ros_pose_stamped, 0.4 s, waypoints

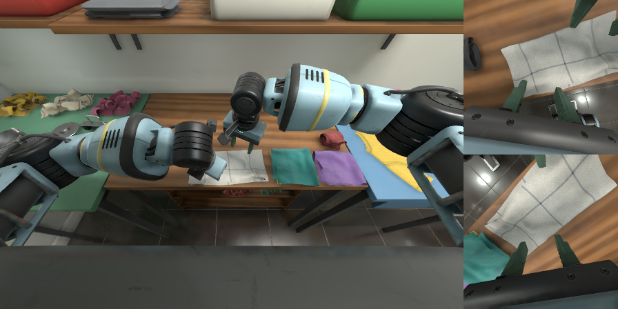R 522 -32 863, 10 2 -99, 44 89 6, 51. L 440 74 856, 33 2 -94, -44 -88 -17, 51. Base. Head 0 54. Camera 198 0 1269, 58 0 -81, 0 -100 0
right_pose: {position: {x: 0.5220, y: -0.0323, z: 0.8628}, orientation: {x: 0.228, y: 0.972, z: 0.021, w: 0.048}}
right_gripper: {position: 0.0510}
left_pose: {position: {x: 0.4403, y: 0.0736, z: 0.8556}, orientation: {x: -0.956, y: 0.240, z: -0.162, w: 0.050}}
left_gripper: {position: 0.0508}
base: {forward: 0.0000, left: 0.0000, turn_left: 0.000}
head: {pan: 0.002, tilt: 0.949}

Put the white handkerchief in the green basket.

right_pose: {position: {x: 0.5310, y: -0.0068, z: 0.8487}, orientation: {x: 0.081, y: 0.997, z: 0.006, w: -0.014}}
right_gripper: {position: 0.0570}
left_pose: {position: {x: 0.4451, y: 0.0398, z: 0.8466}, orientation: {x: -0.984, y: 0.087, z: -0.155, w: 0.024}}
left_gripper: {position: 0.0567}
head: {pan: 0.001, tilt: 0.948}
